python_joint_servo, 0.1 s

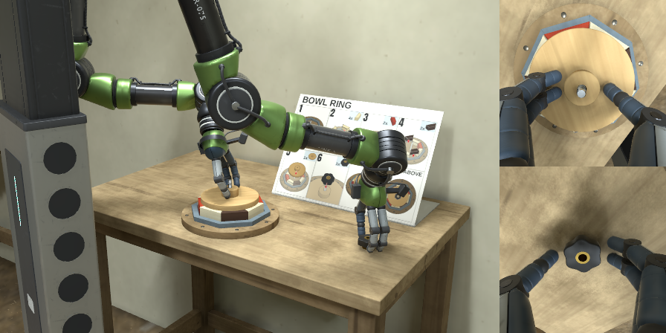R joints 26 11 65 40 -82 78, 494 -347 24, 0 0 -100, -38 -93 0, 61, tips 0 -40 145, 12 38 147, -12 38 147. L joints -32 -14 101 42 -84 68, 323 -25 86, 22 -19 -96, -70 -71 -2, 51, tips 0 35 145, 12 -34 147, -12 -34 146. Torso joints 807. Base. Camera -436 -1231 600, 54 79 -31, 83 -56 0
right.servo_j([0.461, 0.191, 1.133, 0.707, -1.429, 1.356])
right.gripper.move(0.061)
right.move_thumb(0.000, -0.040, 0.145)
right.move_index(0.012, 0.038, 0.147)
right.move_middle(-0.012, 0.038, 0.147)
left.servo_j([-0.560, -0.241, 1.765, 0.731, -1.458, 1.179])
left.gripper.move(0.051)
left.move_thumb(0.000, 0.035, 0.145)
left.move_index(0.012, -0.034, 0.147)
left.move_middle(-0.012, -0.034, 0.146)
torso.move(0.807)
base.move(0.000, 0.000, 0.000)

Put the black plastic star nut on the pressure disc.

right.servo_j([0.461, 0.190, 1.134, 0.707, -1.428, 1.356])
right.gripper.move(0.045)
right.move_thumb(0.000, -0.030, 0.145)
right.move_index(0.012, 0.029, 0.147)
right.move_middle(-0.012, 0.029, 0.147)
left.gripper.move(0.052)
left.move_middle(-0.012, -0.034, 0.147)
